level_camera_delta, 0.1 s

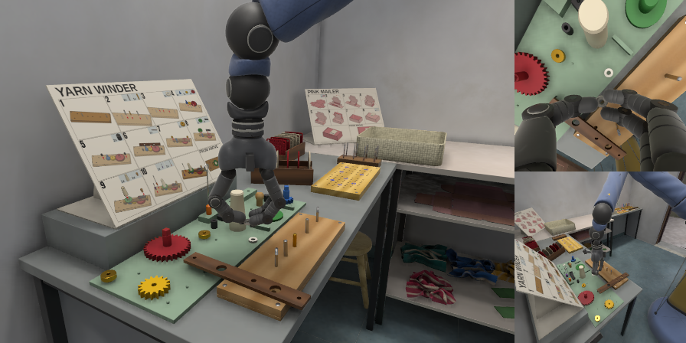R -20 298 630, -1 100 1, 99 1 12, 5, tips 0 -15 158, 15 14 160, -15 12 160. Base. Camera 373, 0 29 96, 100 0 0

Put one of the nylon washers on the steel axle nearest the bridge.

R526484486499518499497t500502499i500497499m500499500 B500500500
